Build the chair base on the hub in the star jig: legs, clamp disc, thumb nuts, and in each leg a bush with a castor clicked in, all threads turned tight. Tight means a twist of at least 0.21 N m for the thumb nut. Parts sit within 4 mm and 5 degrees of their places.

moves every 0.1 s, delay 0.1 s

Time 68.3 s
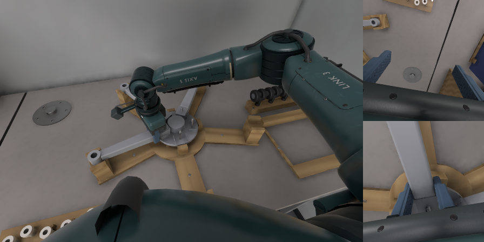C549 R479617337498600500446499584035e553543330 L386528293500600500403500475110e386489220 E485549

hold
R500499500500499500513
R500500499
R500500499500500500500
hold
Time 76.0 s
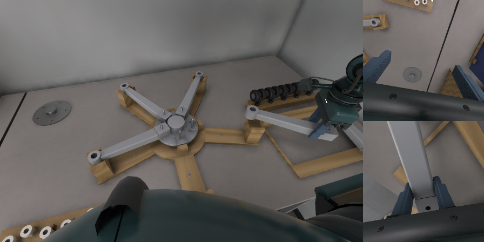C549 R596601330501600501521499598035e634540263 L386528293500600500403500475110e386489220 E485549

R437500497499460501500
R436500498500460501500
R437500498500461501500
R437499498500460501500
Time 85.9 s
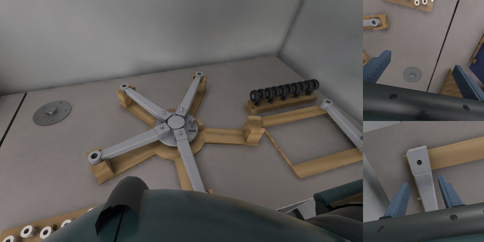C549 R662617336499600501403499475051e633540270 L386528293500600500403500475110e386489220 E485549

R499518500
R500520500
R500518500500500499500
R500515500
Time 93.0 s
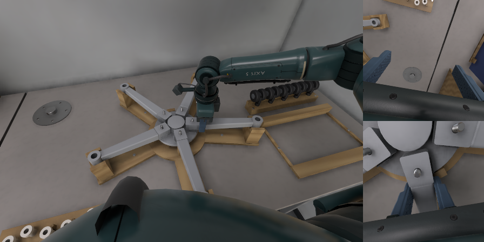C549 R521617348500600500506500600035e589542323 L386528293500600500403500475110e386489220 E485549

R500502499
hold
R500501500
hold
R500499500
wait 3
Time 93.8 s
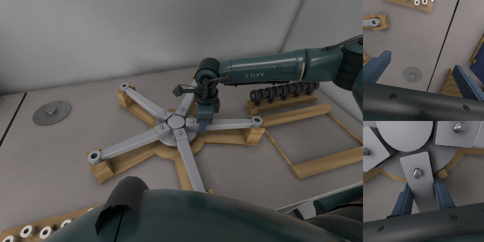C549 R521618348500600500506500600035e589542323 L386528293500600500403500475110e386489220 E485549

R500500500500500500513
hold
hold
hold
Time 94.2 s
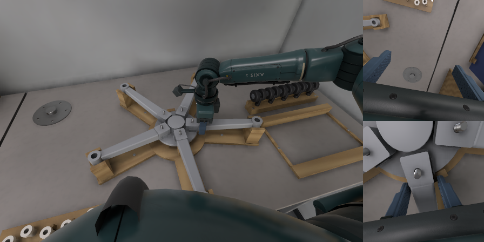C549 R521618348500600500506500600048e589542323 L386528293500600500403500475110e386489220 E485549

R500498500
R500485500
R500468500
R500452500
R500442500
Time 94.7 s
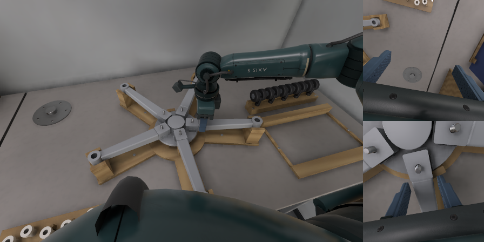C549 R521611348500600500506500600048e590540323 L386528293500600500403500475110e386489220 E485549

R500437501
R501437503500502500500
R506444512500511500500e500475497
R512452524500522500500e499477497
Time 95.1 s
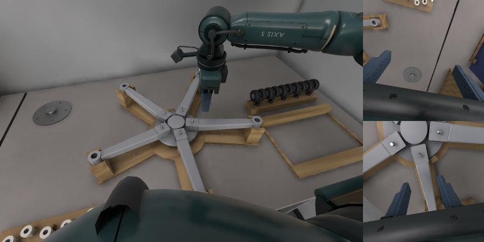C549 R521586348500600500506500600048e591530322 L386528293500600500403500475110e386489220 E485549

R517471536500533500500
R520490541500538500500
R517503534500531500500
R510509520500519500500
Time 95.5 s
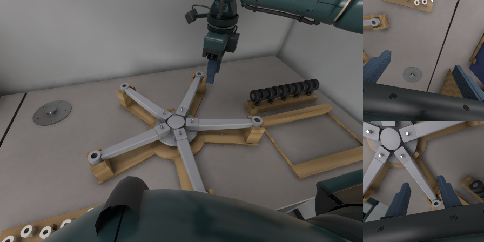C549 R527573361500600500547500588048e591524321 L386528293500600500403500475110e386489220 E485549

R504508509500509499500
hold
hold
hold
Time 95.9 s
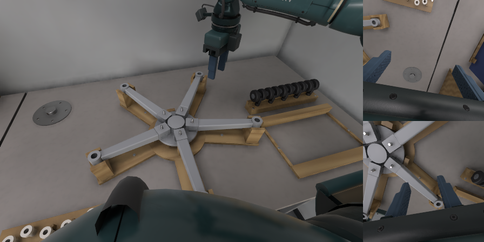C549 R530575367500600499562500579048e590525322 L386528293500600500403500475110e386489220 E485549

hold
L497500499501499500500
L493500498502498499500
L487500497504496499500
L482501496505494498500e496507487
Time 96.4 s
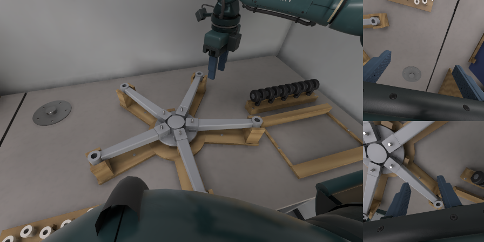C549 R530575366500600499562500579048e590525322 L385528292500600501404500473110e385490219 E485549

L478503495507492498500e495509484
L474504493508491497500e493513481
L469506492509490497500e491518480
L466509492510490496500e490522480
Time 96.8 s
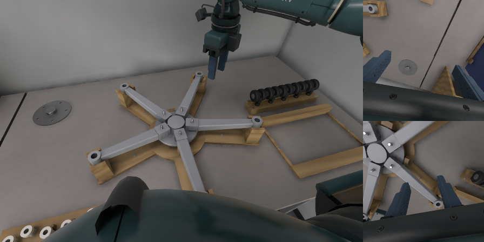C549 R530575366500600499562500579048e590525322 L376529290503599511407507464110e383494212 E485549

L465514493511489495500e490526480
L466518494511489494500e489530481
L466523497512489494500e489533483
L468527501512490494500e489537486
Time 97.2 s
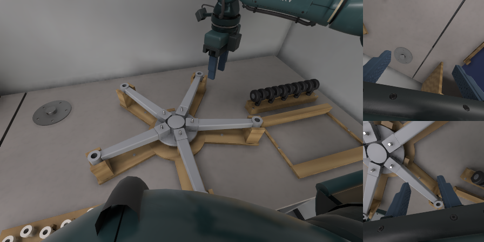C549 R530575366500600499562500579048e590525322 L362534287507596526415520452110e379504204 E485549

L472532505511490493500
L477535512510492493500
L482537520510494493500e490542504
L489538528510496494500e489544512
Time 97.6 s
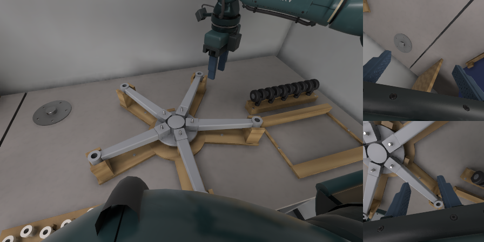C549 R530575366500600499562500579048e590525322 L351547289512589543424536446110e374520201 E485549

R500500500 L497537537509497494500e491540519
L504535544508499496500e492536525
L510533550507501497500e494532531
L517529555505502498500e497527537
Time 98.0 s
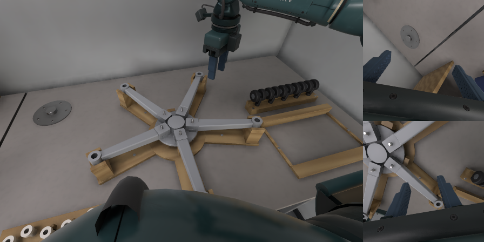C549 R530575366500600500562500579048e590525322 L348563304518582555430550448110e370538208 E485549

L523527559503503500500e499521543
L528525559501504503500e501514548
L532523559499505505500e504507551
L532520555496505507500e508503552
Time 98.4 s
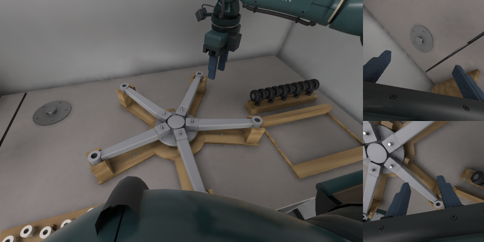C549 R530575366500600500562500579048e590525322 L357574328521579558428552454110e370547226 E485549

L531516551495505510500e511498551
L529511548495504512500e513491549
L525504542496503514500e514487543
L521498538497503515500e516485541
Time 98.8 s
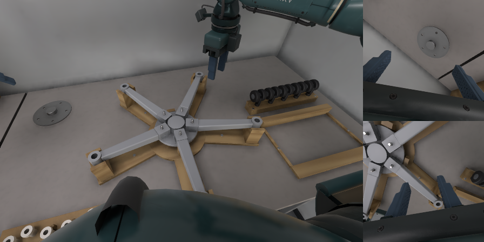C549 R530576366500600500562500579048e590525322 L370581350514585551419540457110e374546248 E485549

L518493533498503515500e516483536
Re500501500 L514490529499502515500e516481530
L511487525499502515500e515482525
L509485522500501513500e515483521
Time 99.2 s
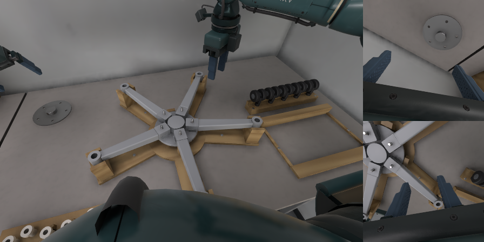C549 R530575366500600499562500579048e590525322 L378579364497588548411519459110e381539263 E485549

L507486518501501512500e513484518
L504488514501501510500e510487512
L502489510501501507500
L501492506500500504500
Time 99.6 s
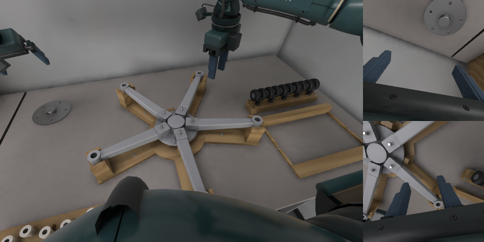C549 R530575366500600499562500579048e590525322 L381573372482586548408503461110e386532271 E485549

L501498502500500502500
L501499501
hold
hold
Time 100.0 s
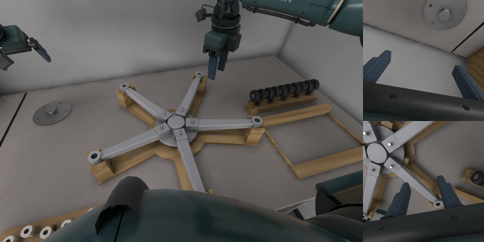C549 R530575366500600500562500579048e590525322 L381571374479585549408500461110e387531272 E485549

hold
B502503500
B505509500
B510518500
B514525501
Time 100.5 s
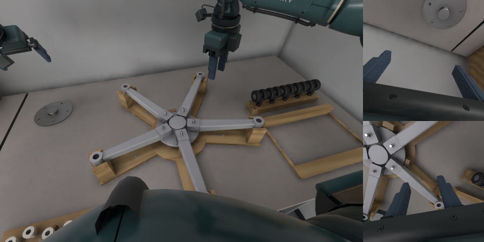C549 R530575366500600500562500579048e590525322 L381571374479585549408500461110e388531272 E485549

B517528501
B516526500
B512521500
B506512500
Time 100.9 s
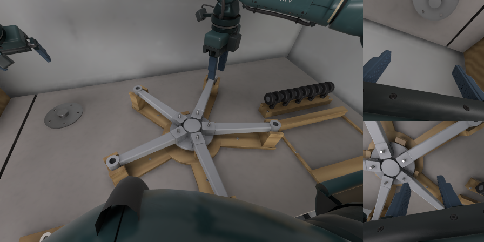C549 R530575366500600499562500579048e592525321 L381571374479585549408500461110e389531272 E485549

hold
hold
hold
hold
